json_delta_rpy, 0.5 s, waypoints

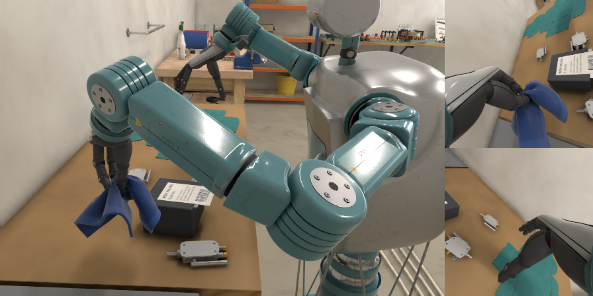R 456 -122 1075, 0 0 -100, 100 0 0, 96, tips 15 -12 123, 21 106 124, 4 106 125. L 574 302 1024, 1 -2 -100, -63 78 -2, 1, tips 22 -42 124, 21 -61 127, 4 -53 124. Base. Camera 385 844 1331, 1 -92 -40, -100 -2 2

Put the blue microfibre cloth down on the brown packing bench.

{"right": {"position": {"x": 0.5, "y": -0.4, "z": -0.3}}, "left": {"position": {"x": 66.9, "y": -38.0, "z": -22.7}, "rotation": {"roll": -0.1, "pitch": 0.1, "yaw": 22.2}, "grip": 0.00, "thumb": {"thumb_x": -2.2, "thumb_y": -29.2, "thumb_z": -15.1}, "index": {"index_x": -1.0, "index_y": 27.8, "index_z": -12.2}, "middle": {"middle_x": 1.1, "middle_y": 5.8, "middle_z": -3.1}}, "base": {"forward": 0.2, "left": 0.0, "turn_left": 0.0}}
